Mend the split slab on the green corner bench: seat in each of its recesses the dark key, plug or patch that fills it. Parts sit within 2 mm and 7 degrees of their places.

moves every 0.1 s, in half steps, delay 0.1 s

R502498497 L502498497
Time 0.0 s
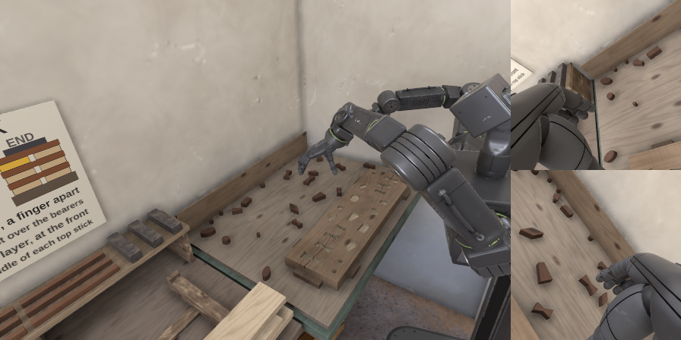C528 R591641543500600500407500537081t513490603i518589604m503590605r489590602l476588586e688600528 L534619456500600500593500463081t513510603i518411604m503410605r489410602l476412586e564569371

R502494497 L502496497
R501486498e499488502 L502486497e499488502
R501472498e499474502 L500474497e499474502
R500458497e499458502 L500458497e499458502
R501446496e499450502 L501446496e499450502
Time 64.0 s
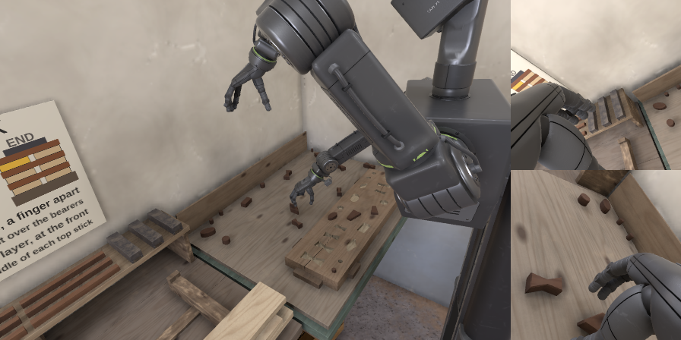C528 R526686512498600500400498500050t513508605i520570605m506570605r492534555l482533550e614603513 L488557440500600500591500458081t513510603i518411604m503410605r489410602l476412586e513507353

R472506549501458498500e438494505
R471512543501456498500
R472518539500456500500
R476528530500460500500
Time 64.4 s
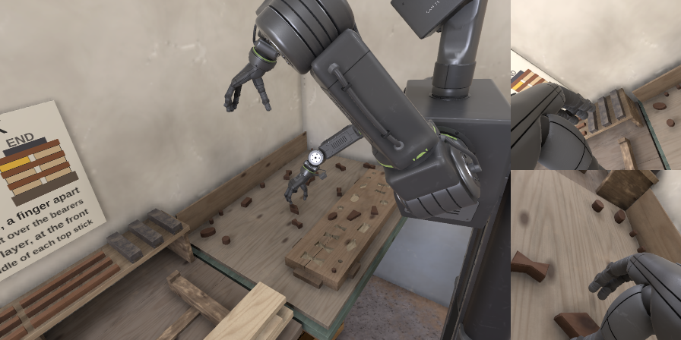C528 R522687520500600500402500479050t513508605i520570605m506570605r492534555l482533550e604601515 L488557440500600500591500458081t513510603i518411604m503410605r489410602l476412586e513507353

R484538518500468500500
R491536509500478500500
hold
hold
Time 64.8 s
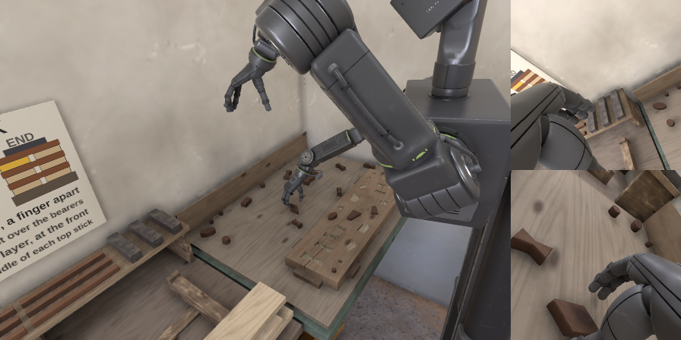C528 R518693524500600499408500460050t513508605i520570605m506570605r492534555l482533550e595609510 L488557440500600500591500458081t513510603i518411604m503410605r489410602l476412586e514507353

hold
hold
hold
R500518497t500502500i500497500m500497500
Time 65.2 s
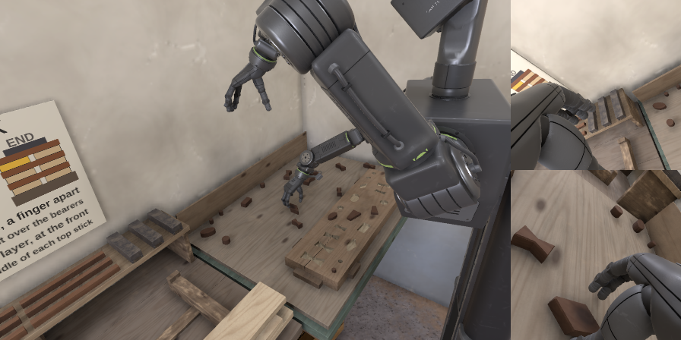C528 R518694525500600499409500458050t513508605i520570605m506570605r492534555l482533550e593610509 L488557440500600500591500458081t513510603i518411604m503410605r489410602l476412586e514507353

R500534497503498500500t500504500i500495500m500495500
R500536497
R500524497t500504500i500495500m500495500
R502510497t500504500i500495500m500495500
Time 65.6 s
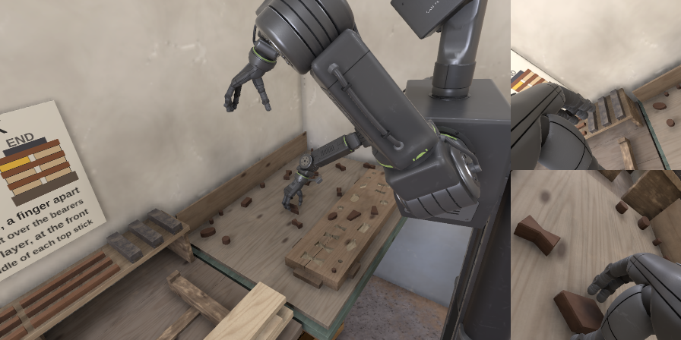C528 R518699525500600500410500457042t513511605i520566605m506566605r492534555l482533550e591612506 L488558440500600500591500458081t513510603i518411604m503410605r489410602l476412586e514507353

Rt500504500i500495500m500495500
Rt500504500i500495500m500495500
Rt500505500i500495500m500495500
Rt500505500i500495500m500495500
